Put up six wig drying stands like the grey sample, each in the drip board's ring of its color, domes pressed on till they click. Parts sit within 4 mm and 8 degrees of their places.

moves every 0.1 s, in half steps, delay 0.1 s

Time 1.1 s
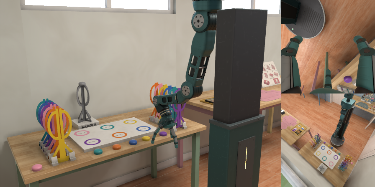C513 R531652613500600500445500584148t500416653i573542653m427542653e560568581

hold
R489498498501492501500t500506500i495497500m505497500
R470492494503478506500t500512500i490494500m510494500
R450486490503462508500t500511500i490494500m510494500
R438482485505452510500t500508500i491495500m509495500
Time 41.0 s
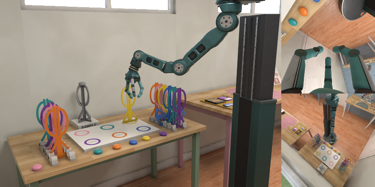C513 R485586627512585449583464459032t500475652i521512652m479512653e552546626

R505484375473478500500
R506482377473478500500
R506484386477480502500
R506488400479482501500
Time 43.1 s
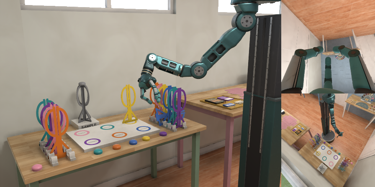C513 R519581582533570437590457501032t500475652i521512652m479512653e580548616

R503498499 B432498540
B428497541
B426497544
B425497544
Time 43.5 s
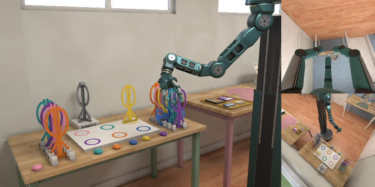C513 R551581579541570441590457512032t500475652i521512652m479512653e607548620

B425497543
B426497544
B428497542
B431497541
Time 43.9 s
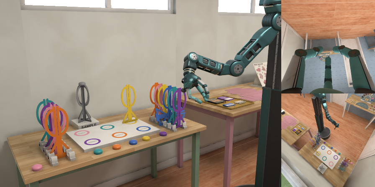C513 R584581581548570447588457523032t500475652i521512652m479512653e634548629

B435497538
B439498535
R497502500 B445498531
B451498528
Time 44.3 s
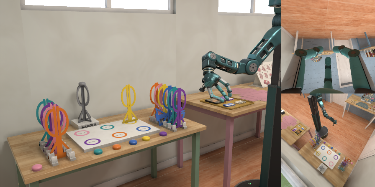C513 R611581586553570452585458532032t500475652i521512652m479512653e656548639

B458499525
B466499518
R496502498 B474499515
B482499510
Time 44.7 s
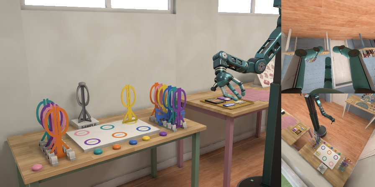C513 R626581591556570455583458537032t500475652i521512652m479512653e668548646

R496502498 B491499505
B498499500
B502499496
B503499489
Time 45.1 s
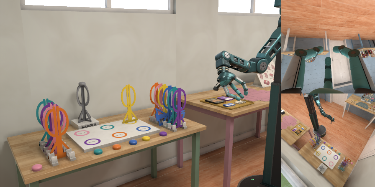C513 R627581592556570455583458537032t500475652i521512652m479512653e670548648

B503499482
B504499474
R501498504 B506499467
R498500504 B507499460
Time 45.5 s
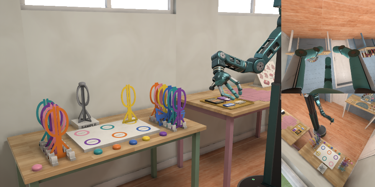C513 R620581599552570451585458531032t500475652i521512652m479512653e666548651

B508499455
B508499449
B509499443
B510499437
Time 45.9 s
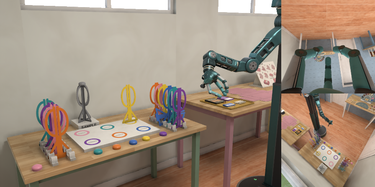C513 R606581615545570444589457518032t500475652i521512652m479512653e659548660

R500498503 B511499432
B512499429
B512499425
B513498421
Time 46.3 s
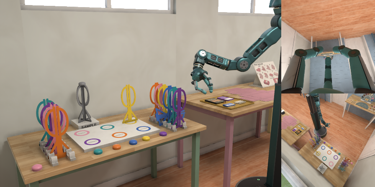C513 R591581640533570436590457500032t500475652i521512652m479512653e652548672

B513498417
R501500503 B514498416
B514498415
B514498413
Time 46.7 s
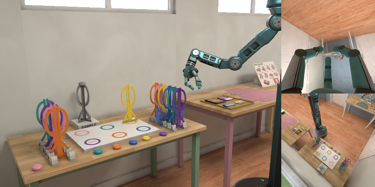C513 R580581673516570430588457477032t500475652i521512652m479512653e648548689

B514498412
B514498411
B514498412
B514498413
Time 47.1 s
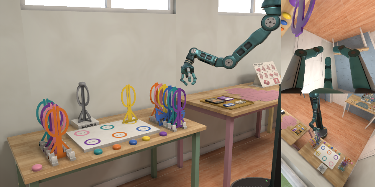C513 R578581709498570428579457456032t500475652i521512652m479512653e648548708

B513498414
B513498416
B513498418
B512498421
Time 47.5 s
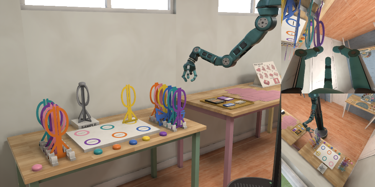C513 R585581743480570431566457438032t500475652i521512652m479512653e652548725

B511498425
B511498429
B510498433
B509498439
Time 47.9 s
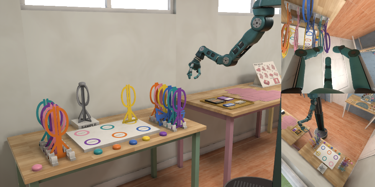C513 R596581769466570437552457426032t500475652i521512652m479512653e658548738

R499500498 B508498443
B508498448
B507498455
R499498498 B506498461
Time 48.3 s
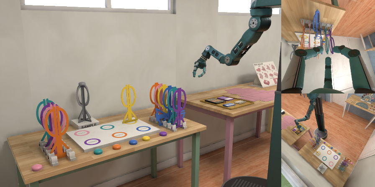C513 R608581787457570442540457419032t500475652i521512652m479512653e665548746

B504498468
R499500498 B503498473
B502498479
B501498486
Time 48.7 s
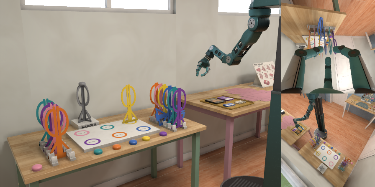C513 R615581795453570446534457416032t500475652i521512652m479512653e669548750

R499500498
hold
hold
hold
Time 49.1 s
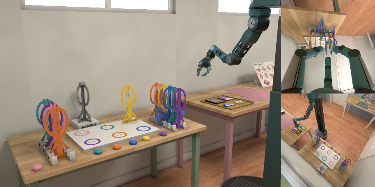C513 R616581795453570446533457416032t500475652i521512652m479512653e669548750

R500502500 B500500500
R500512500e500512500
R500524500e500526500
R500538500e500538500
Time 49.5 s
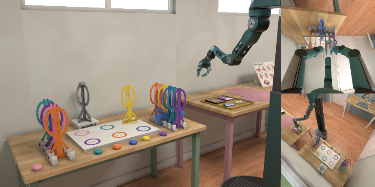C513 R616584795453570446533457416032t500475652i521512652m479512653e669551750

R500546500e500542500
R500554500e502544499
R500550500e502544499
R500546500e500544500
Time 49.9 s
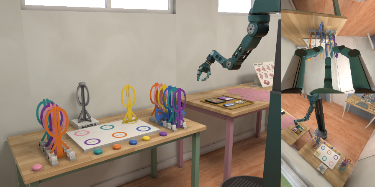C513 R616594795453570446533457416032t500475652i521512652m479512653e669559750

R500544500e500544500
R500542500e500544500
R500542500e500544500
R500542500e500544500
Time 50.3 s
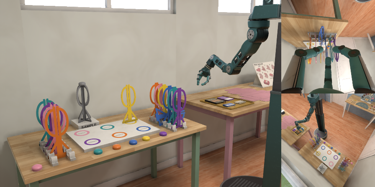C513 R616603795453570446533457416032t500475652i521512652m479512653e669569750

R500542500e500544500
R500544500e500544500
R500544500e500544500
R500544500e500544500
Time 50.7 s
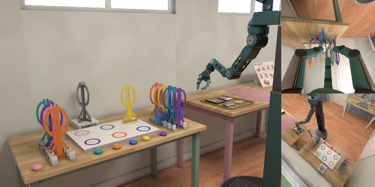C513 R616612795453570446533457416032t500475652i521512652m479512653e669578750

R500542500e500544500
R500542500e500544500
R500538500e500544500
R500530500e500542503
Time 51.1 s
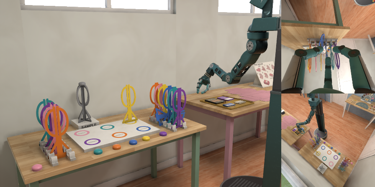C513 R616621795453570446533457416032t500475652i521512652m479512653e669587750

R500516500
hold
R500500500
hold
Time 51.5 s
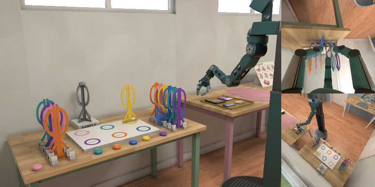C513 R616623796453570446533457416032t500475652i521512652m479512653e669590750

hold
hold
R478508489498496504500
R451516476496492508500
R422524462493488515500
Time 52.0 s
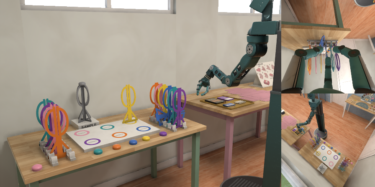C513 R613624794452568445535457417032t500475652i521512652m479512653e667590750

R403528453493486517500
R403528448493486517500
R413526453496488515500
R438520463498494511500
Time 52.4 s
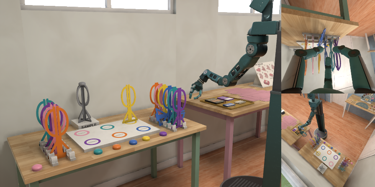C513 R595629784451560436548457423032t500476652i521512652m479512653e660588748

R460516472499498508500
R482510485
hold
hold
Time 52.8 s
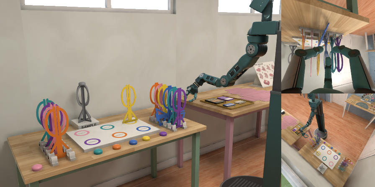C513 R587632779450557435551459425032t500476652i521512652m479512653e658589746

R500500500
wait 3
R499500498
hold
hold
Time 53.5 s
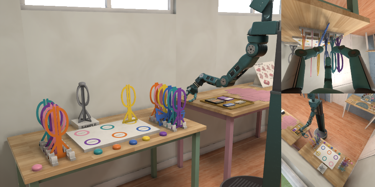C513 R587632779449557435551459424032t500476652i521512652m479512653e658589746

hold
R492492499500498503500
R484484499497498507500
R474478498496498508500
R473478497494498509500
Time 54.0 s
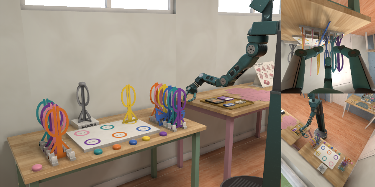C513 R585630779448555434553460425032t500476652i521512652m479512653e657588747

R473478497497498510500
R482482498497500507500
R490490500498500504500
R496496501
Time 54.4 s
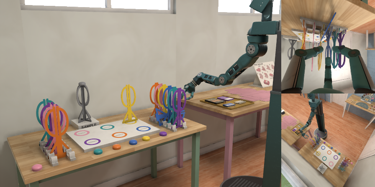C513 R580626778446550432556461427032t500476652i521512652m479512653e655586748

hold
hold
hold
R502510499e502514499
R502526499e502530499
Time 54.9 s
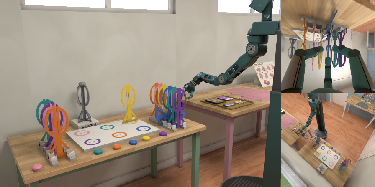C513 R580625779446550432556461427032t500476652i521512652m479512653e655586749

R500544500e502544499
R498552501e500546500
R498556501e500546500
R500552500e500546500
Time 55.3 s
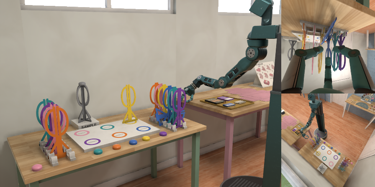C513 R580635778446550432556461427032t500476652i521512652m479512653e655595749

R500544500e502548499
R500530500e503546498
R500514500
hold
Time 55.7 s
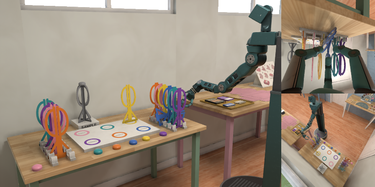C513 R580643779446550432556461427032t500476652i521512652m479512653e655604749

hold
hold
hold
R494506492
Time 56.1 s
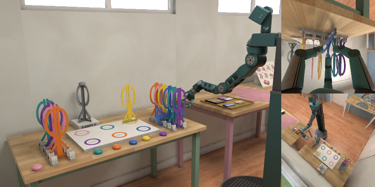C513 R580643778446550432556461427032t500476652i521512652m479512653e655603749

R489512484
R484518477501502502500
R482518478
R486516483
